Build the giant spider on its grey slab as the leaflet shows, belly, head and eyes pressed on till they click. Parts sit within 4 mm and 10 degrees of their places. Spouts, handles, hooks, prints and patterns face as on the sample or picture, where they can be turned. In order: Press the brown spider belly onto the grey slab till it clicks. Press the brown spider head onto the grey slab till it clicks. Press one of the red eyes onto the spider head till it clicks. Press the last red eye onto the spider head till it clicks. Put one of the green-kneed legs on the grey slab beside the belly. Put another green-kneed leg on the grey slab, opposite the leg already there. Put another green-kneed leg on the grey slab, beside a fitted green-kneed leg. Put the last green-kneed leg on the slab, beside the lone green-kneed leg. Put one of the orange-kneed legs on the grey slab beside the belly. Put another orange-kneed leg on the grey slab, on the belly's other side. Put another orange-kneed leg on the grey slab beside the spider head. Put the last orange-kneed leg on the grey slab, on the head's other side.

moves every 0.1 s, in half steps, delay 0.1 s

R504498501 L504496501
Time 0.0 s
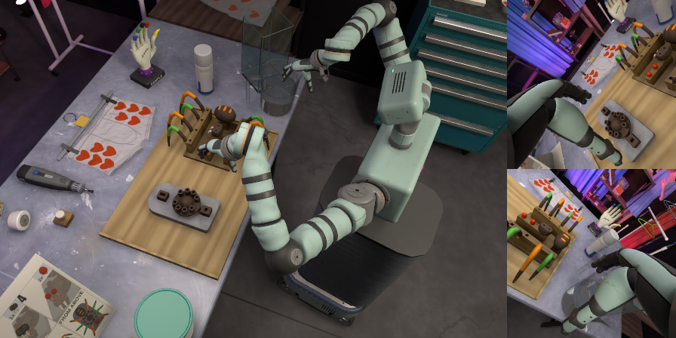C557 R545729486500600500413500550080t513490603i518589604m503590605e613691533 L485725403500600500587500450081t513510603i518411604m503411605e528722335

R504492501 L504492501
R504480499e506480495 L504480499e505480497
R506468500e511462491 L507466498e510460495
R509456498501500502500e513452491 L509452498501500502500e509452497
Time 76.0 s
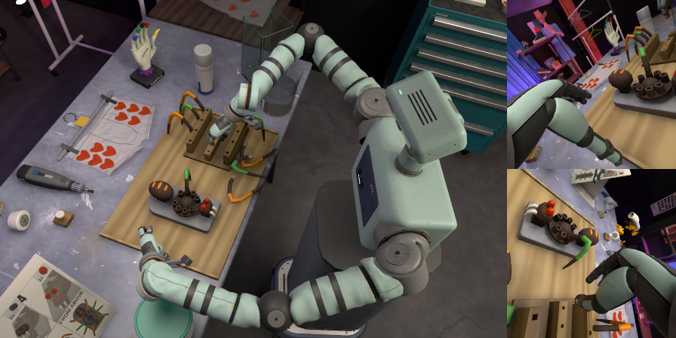C557 R483755447491598515418501443012t512522604i513557606m506536562e556695505 L443761357507592539560528425081t513510603i518411604m503410605e523731304

R565500603482454482500
R565498603485454481500
R566498599485452479500
R562500592485454479500
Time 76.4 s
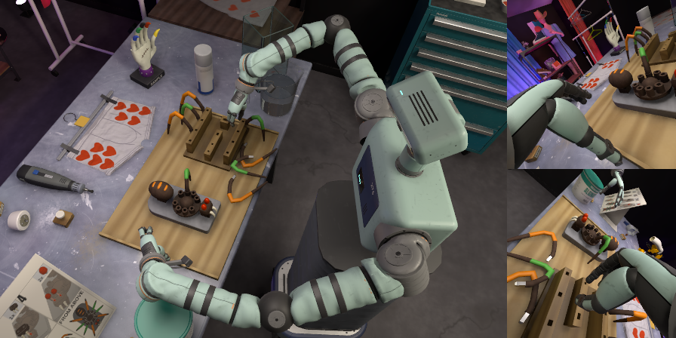C557 R498755469501600501443502418012t512522604i513557606m506536562e575695514 L443761357507592539560528425081t513510603i518411604m503410605e523731305

R547510564490468484500
R531522535497482491500
R516516515499490496500
hold
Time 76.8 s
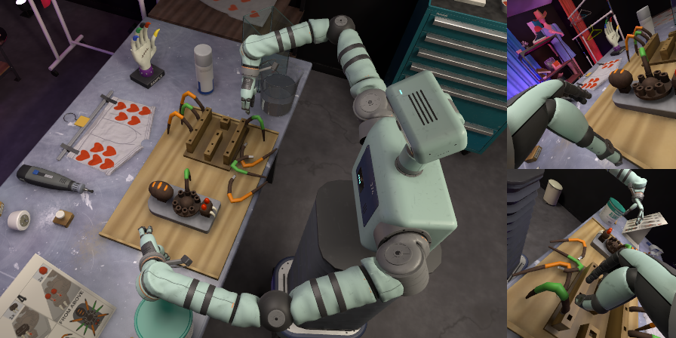C557 R508758484513599495465500406012t512522604i513557606m506536562e578696515 L443761357507592539560528425081t513510603i518411604m503410605e523731305

R503498497
hold
hold
hold
hold
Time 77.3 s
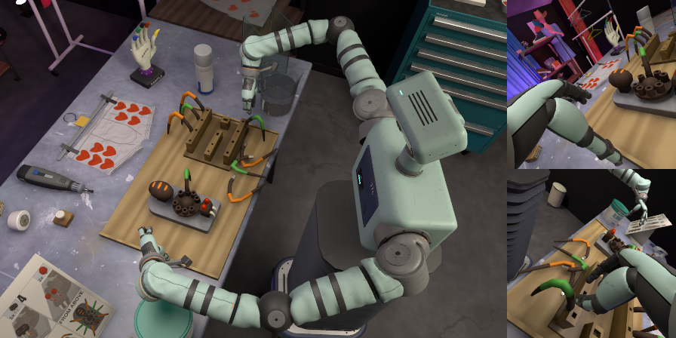C557 R509759485513599495467500406012t512522604i513557606m506536562e578697515 L443761357507592539560528425081t513510603i518411604m503410605e523731305

R501496496
hold
hold
hold
R505510497
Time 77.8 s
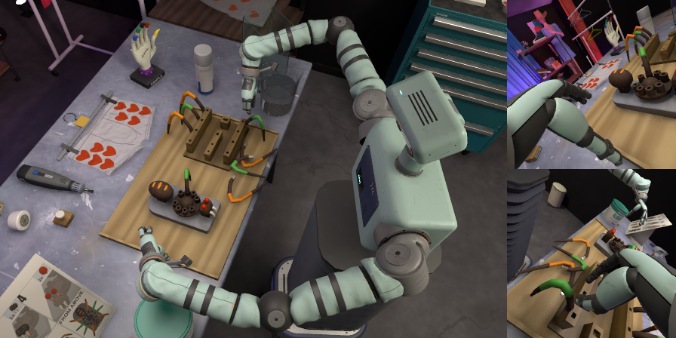C557 R508759484513599495467500406012t512522604i513557606m506536562e578697515 L443761357507592539560528425081t513510603i518411604m503410605e523731305

R507526496
R507530496
R507528496t500503500i500495499
R506524495t500505500i500493500
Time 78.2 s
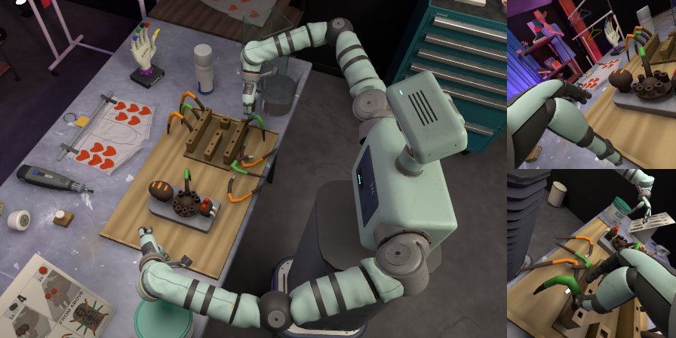C557 R509765484513599495467500406012t512522604i513557606m506536562e578699515 L443761357507592539560528425081t513510603i518411604m503410605e523731305

R505520497
R505510497t501504500i501494500
Rt500504500i501493500
Rt501500500i500496500
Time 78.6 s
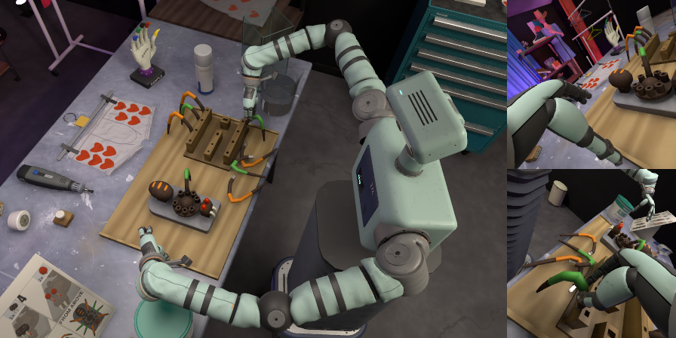C557 R510769484513599495467500406004t513526605i513550606m506536562e577700515 L443761357507592539560528425081t513510603i518411604m503410605e523731305

Rt501504499i501494498
Rt501507498i501493497m500500497
hold
Rt500510498i501492498
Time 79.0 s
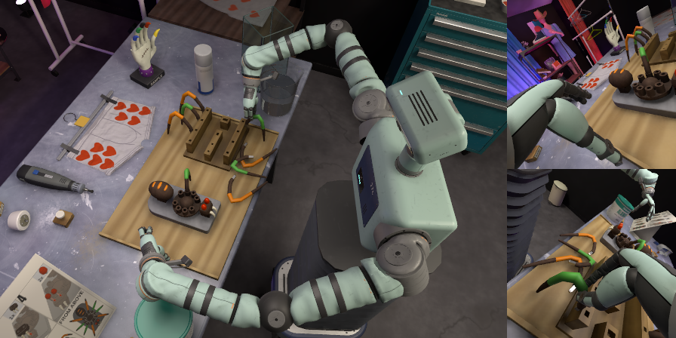C557 R510769484513599495467500406003t513526605i513548606m506536560e577700515 L443761357507592539560528425081t513510603i518411604m503410605e523731305

Rm500500497
R502492499
R501468496
R497442491501504498500t501508498m500500498e503474497
